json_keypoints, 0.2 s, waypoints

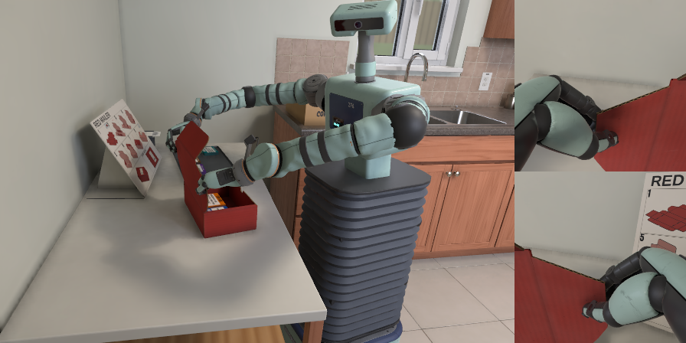R 639 -170 979, 14 75 -64, 98 -19 0, 1, tips 13 34 105, 18 48 106, 3 48 105. L 638 169 980, 15 -75 -64, -98 -19 0, 0, tips 13 -34 104, 17 -44 105, 3 -44 105. Base. Camera 860 998 1359, -38 -85 -36, -92 39 5
{"right": {"points": [622.1, -260.2, 1056.3, 629.1, -168.1, 979.0, 649.7, -172.1, 979.0], "thumb": [12.7, 34.3, 104.7], "index": [18.0, 47.6, 105.6], "middle": [3.4, 48.1, 105.1]}, "left": {"points": [620.5, 259.7, 1056.6, 628.3, 167.6, 979.5, 647.9, 171.4, 979.5], "thumb": [13.2, -33.8, 103.7], "index": [17.4, -44.0, 104.9], "middle": [3.1, -44.0, 105.4]}, "base": [0.0, 0.0, 0.000]}

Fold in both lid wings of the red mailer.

{"right": {"points": [599.9, -255.5, 1056.8, 617.1, -164.9, 979.4, 636.2, -170.8, 979.4], "thumb": [14.2, 47.4, 100.2], "index": [17.0, 41.7, 102.7], "middle": [3.3, 43.1, 103.7]}, "left": {"points": [598.1, 255.4, 1056.6, 616.1, 164.9, 979.2, 635.1, 171.0, 979.1], "thumb": [14.9, -49.3, 96.9], "index": [16.6, -33.0, 100.0], "middle": [4.2, -37.0, 101.4]}, "base": [0.1, -0.1, 0.000]}
